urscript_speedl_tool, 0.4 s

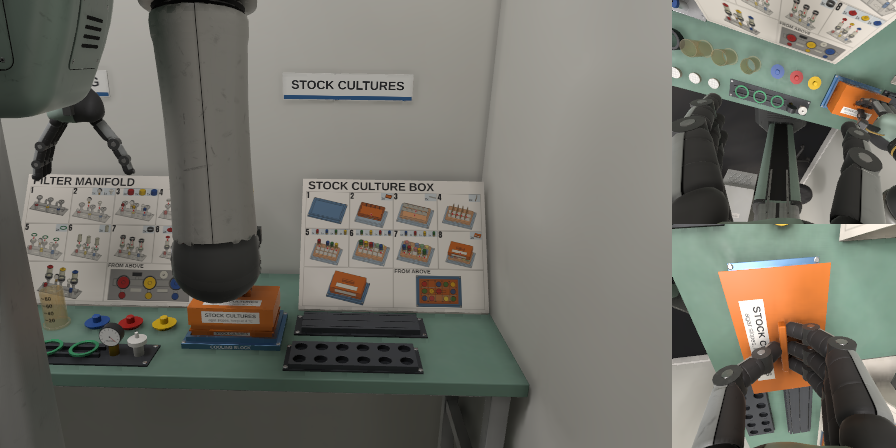R -194 428 882, 0 100 10, 2 -9 100, 3, tips 0 -11 145, 23 10 147, 0 10 146, -23 10 147. L -463 195 901, 0 100 0, 98 0 19, 126, tips 0 76 145, 23 -74 147, 0 -74 147, -23 -74 147. Base. Camera 529, 0 32 95, 100 -1 0

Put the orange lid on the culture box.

speedl(in_tool([0.001, -0.003, 0.023, 0.00, 0.00, 0.00]), a=5) # right
rq_move(255) # right
set_thumb([0.000, 0.000, 0.000]) # right
set_index([0.000, 0.000, 0.000]) # right
set_middle([0.000, 0.000, 0.000]) # right
set_ring([0.000, 0.000, 0.000]) # right
speedl(in_tool([0.000, 0.000, 0.000, 0.00, 0.00, 0.00]), a=5) # left
rq_move(0) # left
set_thumb([0.000, 0.000, 0.000]) # left
set_index([0.000, 0.000, 0.000]) # left
set_middle([0.000, 0.000, 0.000]) # left
set_ring([0.000, 0.000, 0.000]) # left
set_base([0.000, 0.000, 0.000])
